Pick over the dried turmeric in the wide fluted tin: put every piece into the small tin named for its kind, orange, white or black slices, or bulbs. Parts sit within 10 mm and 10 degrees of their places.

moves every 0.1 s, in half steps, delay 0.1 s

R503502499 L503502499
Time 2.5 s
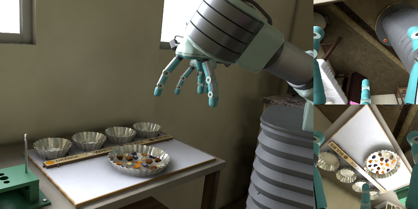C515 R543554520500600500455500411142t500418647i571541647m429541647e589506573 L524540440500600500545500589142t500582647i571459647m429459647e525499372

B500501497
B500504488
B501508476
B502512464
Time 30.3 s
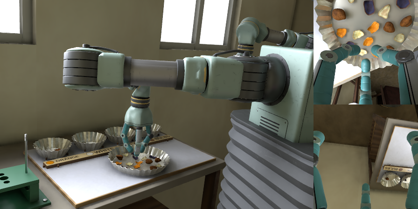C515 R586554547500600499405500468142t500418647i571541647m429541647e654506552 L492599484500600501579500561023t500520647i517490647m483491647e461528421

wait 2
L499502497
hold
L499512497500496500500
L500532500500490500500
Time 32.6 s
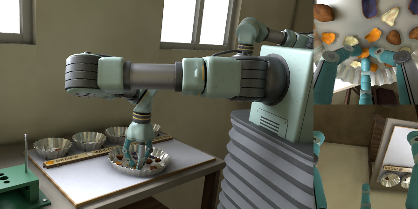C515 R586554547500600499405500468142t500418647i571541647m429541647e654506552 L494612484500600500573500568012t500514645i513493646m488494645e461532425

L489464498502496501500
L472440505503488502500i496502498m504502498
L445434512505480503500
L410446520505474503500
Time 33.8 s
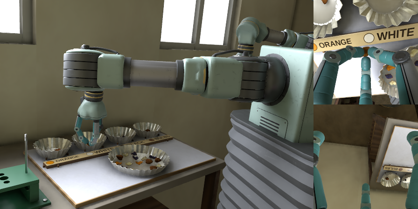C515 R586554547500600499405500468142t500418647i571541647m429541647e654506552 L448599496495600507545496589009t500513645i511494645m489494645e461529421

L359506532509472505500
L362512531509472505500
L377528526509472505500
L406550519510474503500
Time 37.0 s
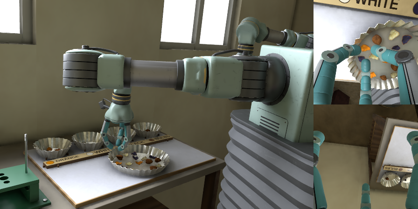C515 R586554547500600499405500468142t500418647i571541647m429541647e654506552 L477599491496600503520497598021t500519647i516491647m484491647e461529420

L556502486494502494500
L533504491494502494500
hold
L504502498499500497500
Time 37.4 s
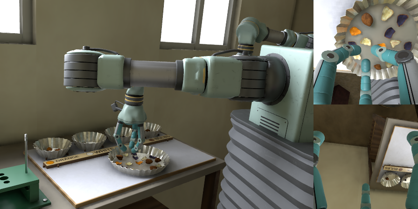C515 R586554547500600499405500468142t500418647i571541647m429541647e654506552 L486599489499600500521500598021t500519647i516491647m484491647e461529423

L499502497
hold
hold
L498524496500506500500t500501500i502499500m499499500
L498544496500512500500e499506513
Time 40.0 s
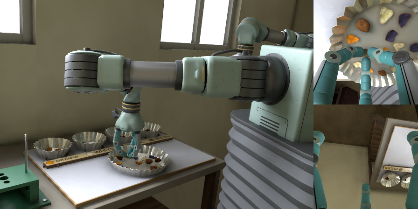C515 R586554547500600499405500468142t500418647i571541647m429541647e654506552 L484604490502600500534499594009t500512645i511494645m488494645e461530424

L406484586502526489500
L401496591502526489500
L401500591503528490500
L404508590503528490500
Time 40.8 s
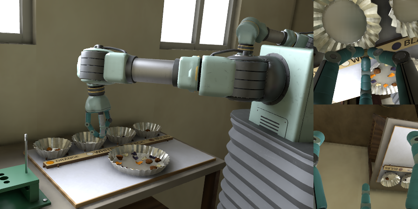C515 R586554547500600499405500468142t500418647i571541647m429541647e655506552 L455601519515599500561491579009t500512645i511494645m489494645e464530452

L483554509504514498500
L493536500
L498520496
hold
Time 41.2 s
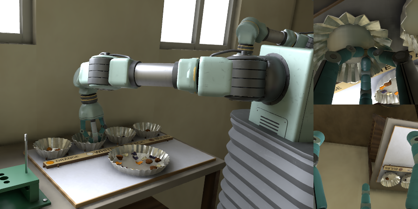C515 R586554547500600499405500468142t500418647i571541647m429541647e655506552 L451610523518598500568488572009t500512645i511494645m489494645e467535460

L499504497
hold
hold
Li497501498m503501498
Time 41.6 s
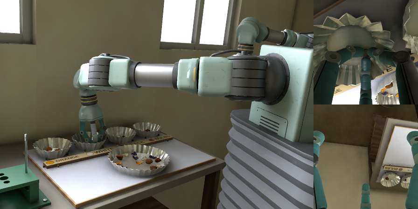C515 R586554547500600499405500468142t500418647i571541647m429541647e655506552 L450611523517598500568488572009t500512645i511494645m489494645e467536459

L497498498t500502501i500499500m500499500
L497488498t500506501i504497501m496497501
L500476496t500507502i506496502m494496502
L513456489498494503500m495497502
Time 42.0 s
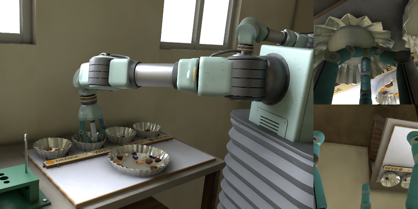C515 R586554547500600499405500468142t500418647i571541647m429541647e655506552 L450609523517598500568488572016t500517646i513492646m486492645e467535459

L530444480499486506500
L561446466498480508500
L588462452497478510500
L610480441497478510500
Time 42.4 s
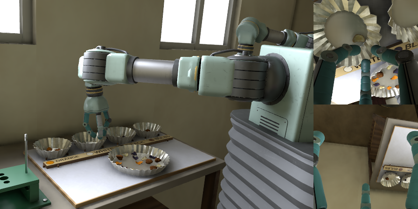C515 R586554547500600499405500468142t500418647i571541647m429541647e654506552 L456601520514599500563491577022t500519647i517491647m484490647e465531453

L617492438497478510500
L618498436498478508500
L614502439498478508500
L601502445498478508500
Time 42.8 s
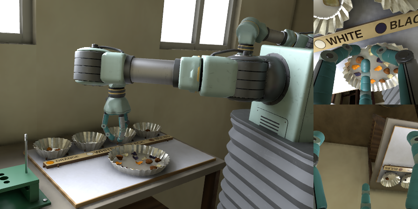C515 R586554547500600499405500468142t500418647i571541647m429541647e655506552 L475599510507600500553496585022t500519647i517490647m484490647e462529441

L584502454499478509500
L560502468499478509500
L541502477500480507500
L521502487500484504500
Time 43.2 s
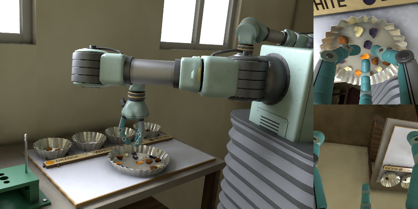C515 R586554547500600499405500468142t500418647i571541647m429541647e654506552 L489599503502600500542499591022t500519647i517490647m484490647e461530438

L509502492
Le501496510
hold
hold
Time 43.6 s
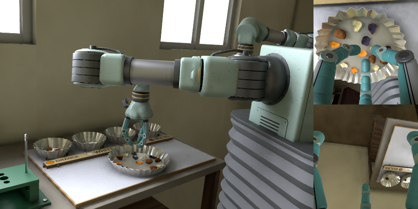C515 R586554547500600499405500468142t500418647i571541647m429541647e654506552 L491599502500600500537500593022t500519647i517490647m484490647e461530438

hold
hold
L499524497t500501500i501499500m498499500
L501544498
L501564498t500501500
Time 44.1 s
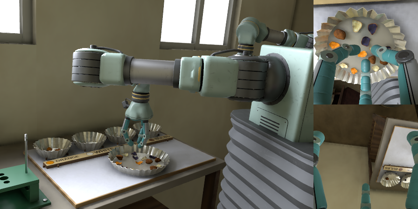C515 R586554547500600499405500468142t500418647i571541647m429541647e654506552 L491600502500600500537500593023t500520647i517490647m483490647e461529438

L499566497
L499556497
L499538497
L499520497
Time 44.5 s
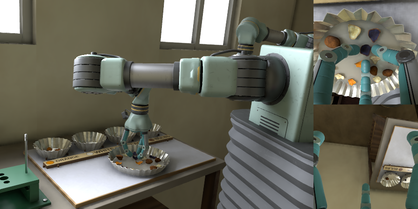C515 R586554547500600499405500468142t500418647i571541647m429541647e654506552 L491610502500600500537500593025t500520647i517490647m482489647e462534440

hold
Li501500500
hold
Lt500501500
hold
Lt500495500i496503500m504503500
Lt500495500
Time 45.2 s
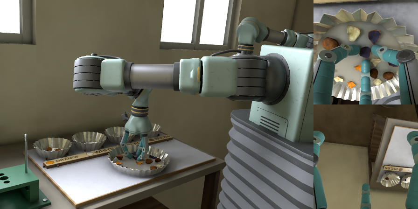C515 R586554547500600499405500468142t500418647i571541647m429541647e654506552 L491612502500600500537500593025t500520646i518490646m482489646e462535440

Lt500495500
Lt500501500i501500500m502501500
Lt500497498i496503498m504502498
Lt500494497i493504496m507504496
L497498498
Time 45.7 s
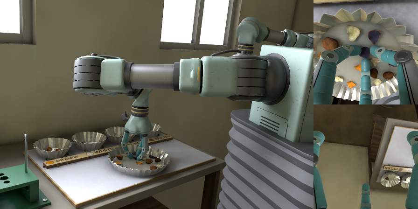C515 R586554547500600499405500468142t500418647i571541647m429541647e654506552 L491612502500600500537500593018t500517646i515491646m485492646e462535440

L498486499
L495466504502498501500i495503498
L490440517502492504500
L477434544506486506500
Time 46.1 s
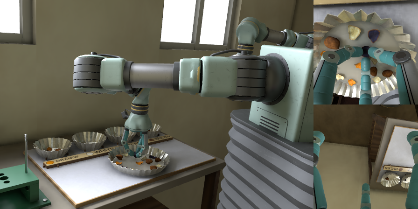C515 R586554547500600499405500468142t500418647i571541647m429541647e654506552 L491608503500600501536500593011t500514645i512493645m488493644e462534440

L462446577506484506500
L449468604508482507500
L441486618508482507500e521492591
L439496622508482507500e526492598
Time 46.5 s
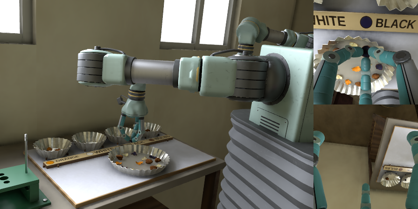C515 R586554547500600499405500468142t500418647i571541647m429541647e654506552 L484600516496600504527497596011t500514645i512493645m488493644e463530446

L439500622508482507500e532498600
L440506620509482508500
L442514619509482508500
L451532601510484506500
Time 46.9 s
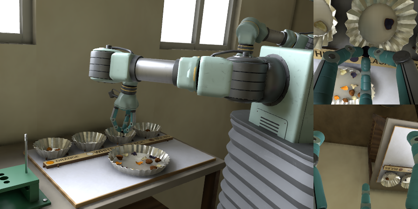C515 R586554547500600499405500468142t500418647i571541647m429541647e654506552 L474599537492599507517494598011t500514645i512493645m488493644e467530461

L463554571510484506500
L476562542509486505500
L488556516
L495538504
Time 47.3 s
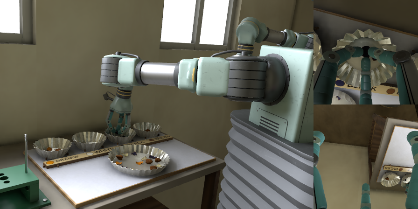C515 R586554547500600499405500468142t500418647i571541647m429541647e654506552 L468607550488599511508490599011t500514645i512493645m488493644e473535473

hold
L499510497502500501500
hold
hold
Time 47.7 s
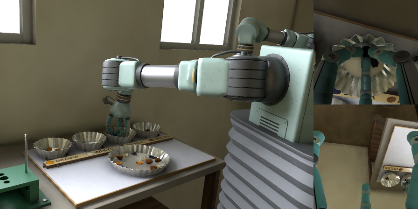C515 R586554547500600499405500468142t500418647i571541647m429541647e654506552 L468611550488599511507489599011t500514645i512493645m488493644e474538474

hold
L502500497
L503498495t500500499i498501499m501501500
L503488495t500504501i503499501m497498501
L501476494500498500500t500507502i506497502m494496502
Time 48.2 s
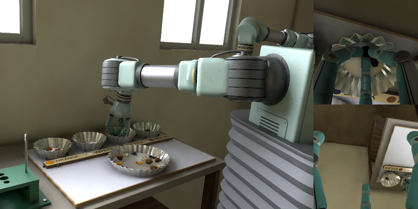C515 R586554547500600499405500468142t500418647i571541647m429541647e654506552 L468610550487599512507489599012t500514645i512493645m488493645e474537473

L507456483499494497500
L516442468498490496500
L535446439497488494500
L550460413495486493500
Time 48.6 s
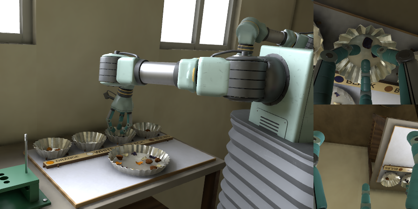C515 R586554547500600499405500468142t500418647i571541647m429541647e654506552 L470603547488599511504490599024t500520647i517490647m483490646e472534471

L561480394496486491500
L567492389496486491500
L569500385495486493500
L569502385493486492500
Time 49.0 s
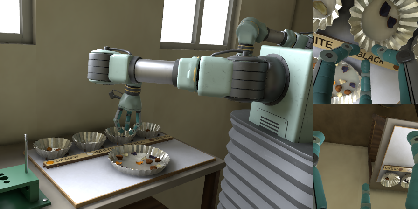C515 R586554547500600499405500468142t500418647i571541647m429541647e654506552 L480599531492599508495492600024t500521647i517490647m482490646e467531459

L568502387493486492500
L565502392493486492500
L558504404493486492500
L546502420493484492500
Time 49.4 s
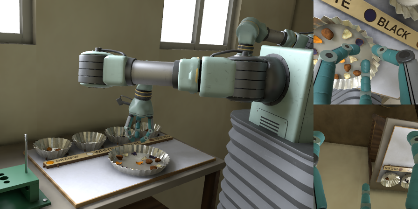C515 R586554547500600499405500468142t500418647i571541647m429541647e654506552 L492599512495600504487495599024t500521647i517490647m482490646e463531448

L534502441493484492500
L523502460495486493500
L511502477496490495500
L504502489
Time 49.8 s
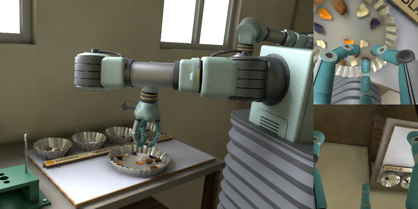C515 R586554547500600499405500468142t500418647i571541647m429541647e654506552 L498599503499600501478499598025t500521647i517490647m482490646e462532442

hold
hold
hold
L499524497t500499500
L500544496
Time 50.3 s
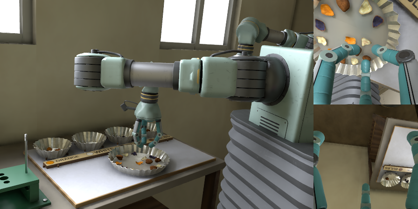C515 R586554547500600499405500468142t500418647i571541647m429541647e654506552 L498599502500600500477500597024t500521647i517490647m482490646e462532441

L500564496
L499566497
L499556497
L499538497
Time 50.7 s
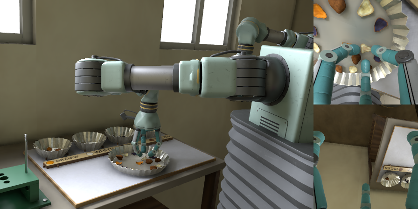C515 R586554547500600499405500468142t500418647i571541647m429541647e654506552 L498609502500600500477500597024t500520647i517490647m482490646e462536442

L499520497
hold
Lt500501500
hold
hold
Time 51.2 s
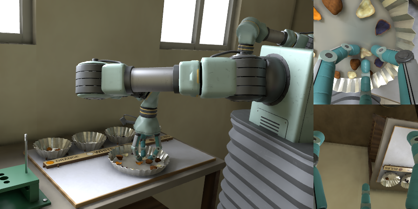C515 R586554547500600499405500468142t500418647i571541647m429541647e654506552 L498612502500600500477500597024t500519647i517490647m482490646e463538442

Lt500495500i496502500m504502500
hold
Li496502500m504502500
Lt500495500i496503500m504502500
Lt500499500i499501500m501501500
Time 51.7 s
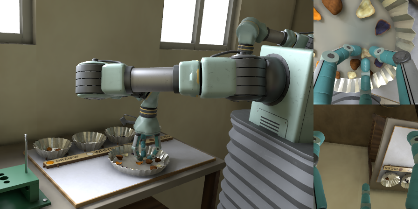C515 R586554547500600499405500468142t500418647i571541647m429541647e654506552 L498611502500600500477500597017t500515647i515491647m485491647e463538442

Lt500496498i495503497m505503497
Lt500495497i493504496m507504496
Lt500494497i492504496m507504496
L499498497i495503498m505503498
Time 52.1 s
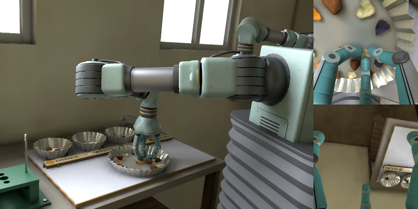C515 R586554547500600499405500468142t500418647i571541647m429541647e654506552 L498612502500600500477500597011t500513646i512493645m488493645e463538442

L499488497i495503498m504503498
L493470500501500498500
L484446504504498498500
L460436516506494497500
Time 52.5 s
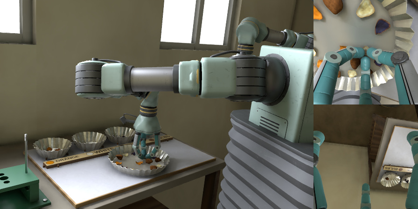C515 R586554547500600499405500468142t500418647i571541647m429541647e654506552 L498610502500600500477500597006t500511645i509495645m490494644e463537442

L434444531508492498500
L407462545508492498500
L390482554508492498500
L384494557508492498500
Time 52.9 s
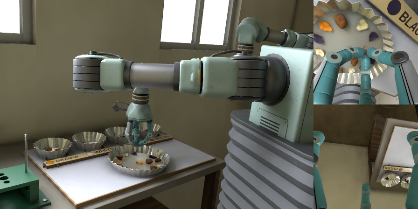C515 R586554547500600499405500468142t500418647i571541647m429541647e654506552 L489600506501600504473496596006t500511645i509495645m490494644e462533439

L381500558508492498500
L384502557508492498500e506496538
L384502557509492496500
L387508555509492496500
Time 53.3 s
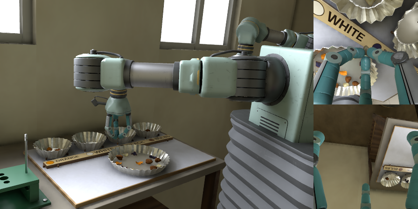C515 R586554547500600499405500468142t500418647i571541647m429541647e654506552 L470599517503600508469493595005t500511645i509495644m491494644e462533441

L391522552509492496500
L409538542508492498500
L435554529508492498500
L461558515507494500500
